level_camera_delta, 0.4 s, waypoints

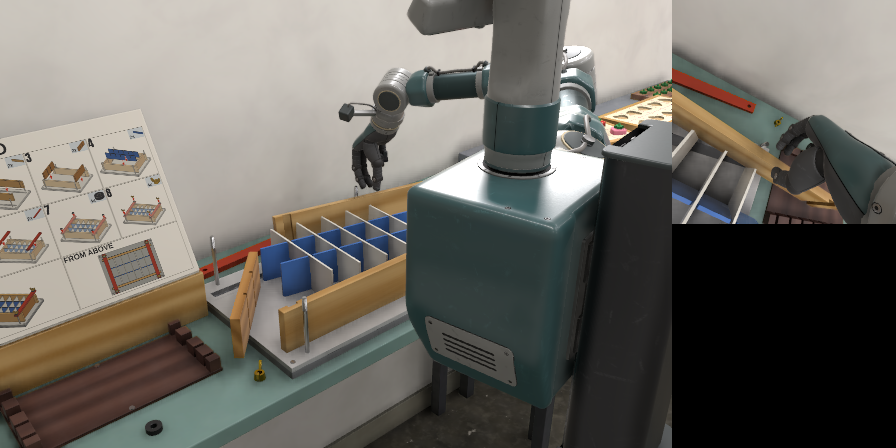R 58 554 1352, 8 98 -16, -47 18 86, 26, tips 15 26 124, 23 67 125, 6 67 125, -10 40 66, -22 39 60. Base. Camera 660, -1 43 90, 100 3 0

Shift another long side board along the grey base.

R503533495500502500501t500500500i499500500m500500500r500500501l500500501 B500500500
